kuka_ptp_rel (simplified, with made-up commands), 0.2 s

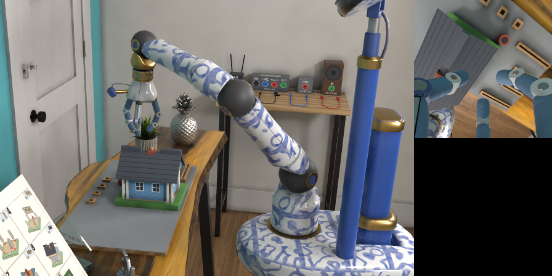R joints -39 41 -90 73 44 100 54, 526 -67 211, 6 -1 -100, -5 -100 1, 40, tips 0 -28 146, 24 14 146, -24 14 146. Torso joints 521. Base. Camera 316 1500 753, 1 -94 -34, -100 -2 3

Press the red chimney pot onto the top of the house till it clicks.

PTP_REL {A1 10.52, A2 4.45, A3 6.97, A4 -8.18, A5 3.13, A6 1.76, A7 -2.13}
GRIP(40.5)
